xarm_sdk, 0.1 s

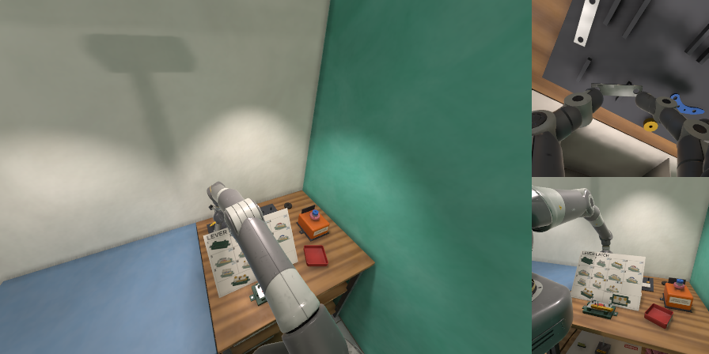R 733 263 78, -5 -5 -100, 72 -69 0, 37, tips 0 -32 176, 30 107 170, 0 28 178, -30 107 170. Base. Camera 28 144 908, 82 -13 -56, -15 -99 0
arm.set_servo_cartesian([732.9, 262.7, 77.8, -179.9, 3.9, 46.4])
arm.set_gripper_position(205)
arm.move_thumb(0.0, -32.1, 175.7)
arm.move_index(30.3, 107.4, 169.7)
arm.move_middle(0.0, 27.9, 177.5)
arm.move_ring(-30.3, 107.0, 170.2)
base.move(0.0, 0.0, 0.0)

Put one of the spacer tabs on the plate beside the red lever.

arm.set_servo_cartesian([733.0, 262.9, 85.7, -179.9, 4.1, 46.5])
arm.set_gripper_position(122)
arm.move_thumb(0.0, -25.5, 174.2)
arm.move_index(30.3, 99.3, 174.7)
arm.move_middle(0.0, 19.1, 175.1)
arm.move_ring(-30.3, 99.0, 174.2)
